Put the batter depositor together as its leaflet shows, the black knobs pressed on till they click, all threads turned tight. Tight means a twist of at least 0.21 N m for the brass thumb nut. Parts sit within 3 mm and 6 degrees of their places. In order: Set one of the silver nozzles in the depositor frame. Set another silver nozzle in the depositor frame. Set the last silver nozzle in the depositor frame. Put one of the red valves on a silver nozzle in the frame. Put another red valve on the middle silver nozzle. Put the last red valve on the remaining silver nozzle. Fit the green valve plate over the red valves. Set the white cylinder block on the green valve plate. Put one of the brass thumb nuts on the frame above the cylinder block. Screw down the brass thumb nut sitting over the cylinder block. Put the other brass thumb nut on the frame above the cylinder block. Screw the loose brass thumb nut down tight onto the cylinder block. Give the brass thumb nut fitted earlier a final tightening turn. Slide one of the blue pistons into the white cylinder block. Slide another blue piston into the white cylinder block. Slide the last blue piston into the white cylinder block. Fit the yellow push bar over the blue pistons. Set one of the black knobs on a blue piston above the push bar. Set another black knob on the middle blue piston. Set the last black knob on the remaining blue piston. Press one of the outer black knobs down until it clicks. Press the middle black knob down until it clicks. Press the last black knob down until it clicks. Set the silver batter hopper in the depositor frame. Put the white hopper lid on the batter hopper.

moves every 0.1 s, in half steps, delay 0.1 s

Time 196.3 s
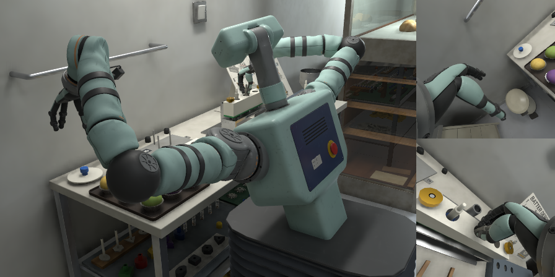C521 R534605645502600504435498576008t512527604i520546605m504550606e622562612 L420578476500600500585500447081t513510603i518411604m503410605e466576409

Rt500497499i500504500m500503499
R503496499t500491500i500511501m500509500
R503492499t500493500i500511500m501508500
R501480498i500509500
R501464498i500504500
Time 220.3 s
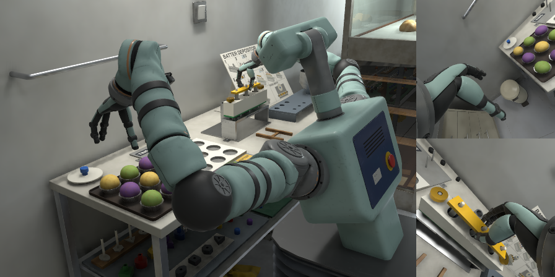C521 R534601646501600503420499560021t513522604i520556605m505555605e620582614 L450578453500600500585500447081t513510603i520411604m505410605e496576387

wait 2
Rt500512497i500495499m500493497 L499512528499512502500t500498501i500505501m500503500
R503500499t500504499i500498499m500497499 L495528556501522503500t500492501i500511501m500508500
Rt500499500i500501500m500501500 L493538574500530504500t500488501i500514501m500512500
R501498498t500499500i500502500 L494542584500534504500t500488501i500512500m500512500
Rt500499500i500502500m500502500 L492544590500536504500i500511500m500512500
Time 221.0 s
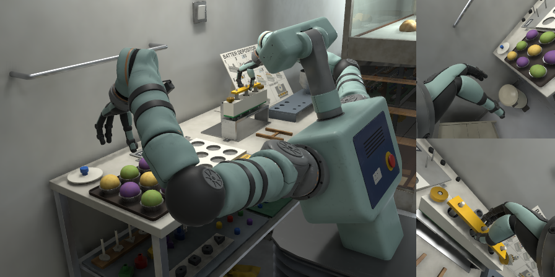C521 R534601646501600503420499560023t513520604i520556605m505555605e620582614 L448583464498600499576501435074t513505604i520421606m505417605e492575389

R503496499t500498500i500503500m500503500 L490544589500536504500t500494499i500511500m500512500
R503494499t500495500i500505500m500507500 L490546589501536506500t500497498i500510500m500512500
R503488499t500495500i500505500 L492546590501538506500t500494499i500505500m500505500
R504478498t500497500 L493546588500538504500t500490500i500503500m500505500
R509466494 L493546588501536506500t500494500i500504499m500503499
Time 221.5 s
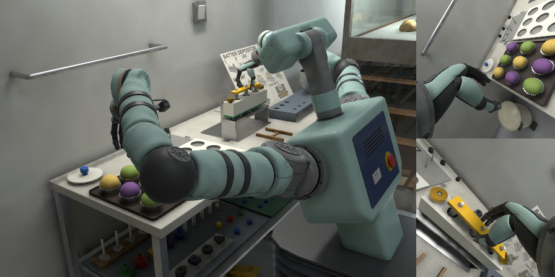C521 R534600646501600503420499560033t513516605i520562605m505562605e620582614 L445597489494600499549502413046t513494605i520436606m505434605e481571401

R531456482500502500500m501500500 L490546589501536506500t501479497i499512498m500512497
R555452466498504499500 L491544587502536504500t500498500i501500500m500501500
R574456455497504501500 L493540581502534504500t500492499i500502500m500503500e460506574
R586458451497506501500 L495536571500528504500t499505501i501494501m500495502
R590460449497506501500 L497518541500516504500
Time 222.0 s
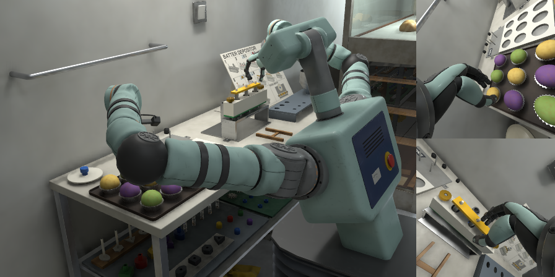C521 R544590640501600502421499561035t513515604i520563605m506563605e629576610 L442610513491600501517503402028t513481604i520441605m505440605e469572419

R588462448497506501500 L500504512
R587464446497506501500 L501498498m500499500
R583466449497506501500e563480439
R570472457e549490450
R556478469496504500500
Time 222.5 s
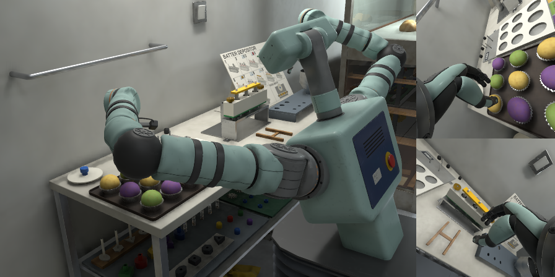C521 R568580626500600502425499566035t513515604i520563605m506563605e651567593 L442613519489599502510503401033t512483605i520438605m505437605e466573424

R532486483
R512494493
hold
hold
hold
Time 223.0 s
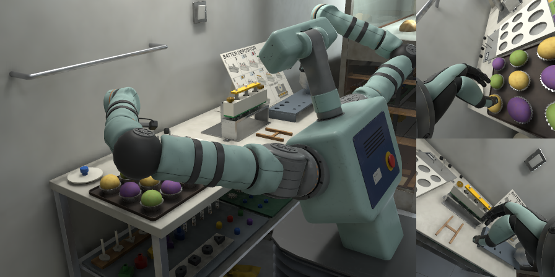C521 R575578622500600500426500567035t513515604i520563605m506563605e657566586 L442613519489599502510503401034t512484605i520438605m505437605e466572424

B502495500
B507486500
B511476500
B515466500
B520458500
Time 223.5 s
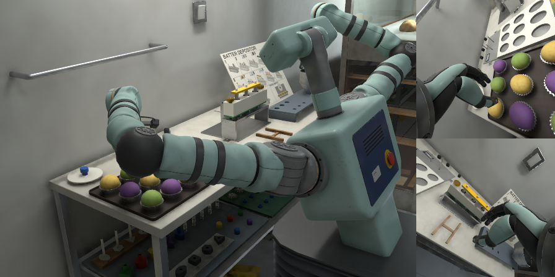C521 R576577627500600500426500567035t513515604i520563605m506563605e658566593 L442613524489599502510503401034t512484605i520438605m505437605e468572430

B523452500
B525447500
B526443500
B527442499
B527442499
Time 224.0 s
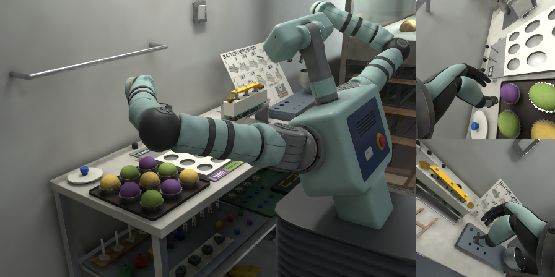C521 R583578657500600500426500567035t513515604i520563605m506563605e664566622 L449613554489599502510503401034t512484605i520438605m505437605e474572460

B526443500
B525447500
B522452500
B519459500
B515467500
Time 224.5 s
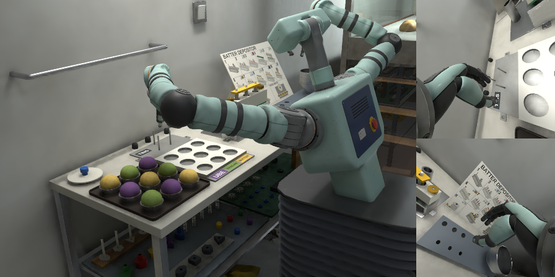C521 R591578691500600499426500568035t513515604i520563605m506563605e672566655 L457613588489599501510503401034t512484605i520438605m505437605e481572493

B511476499
B507486500
hold
hold
hold
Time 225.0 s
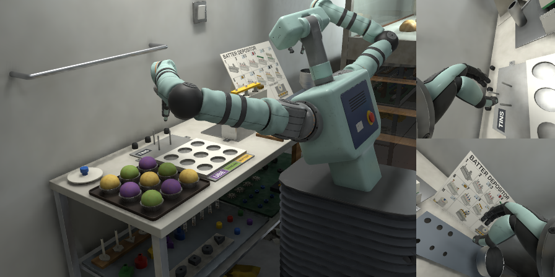C521 R593578703500600499426500568035t513515604i520563605m506563605e674566667 L459613600489599501510503401034t512484605i520438605m505437605e484572505

hold
hold
hold
hold
hold
